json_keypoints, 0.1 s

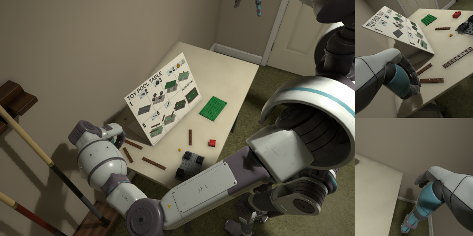R 604 -572 1112, 0 0 -100, 100 0 0, 119, tips 21 -14 152, 30 130 154, 6 130 155. L 672 392 832, 2 1 -100, -15 99 0, 26, tips 22 -35 153, 29 -80 154, 6 -81 154. Camera 47 690 1866, 39 -46 -80, -77 -64 0
{"right": {"points": [604.3, -572.8, 1231.8, 534.8, -572.5, 1111.8, 673.8, -572.4, 1111.8], "thumb": [21.3, -13.5, 151.9], "index": [29.9, 129.6, 153.6], "middle": [5.7, 130.3, 154.5]}, "left": {"points": [669.9, 391.5, 951.9, 669.1, 414.8, 832.0, 675.8, 369.6, 831.8], "thumb": [21.6, -34.7, 153.0], "index": [29.1, -80.2, 154.4], "middle": [6.3, -81.4, 154.5]}}

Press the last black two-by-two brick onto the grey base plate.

{"right": {"points": [604.1, -572.8, 1232.0, 534.5, -572.7, 1112.1, 673.5, -572.6, 1112.0], "thumb": [21.3, -13.4, 152.0], "index": [30.0, 129.5, 153.6]}, "left": {"points": [623.4, 390.8, 950.9, 625.0, 406.8, 831.0, 624.2, 375.8, 830.8], "thumb": [24.3, -62.6, 143.7], "index": [28.9, -61.5, 148.4], "middle": [6.6, -71.9, 151.3]}}
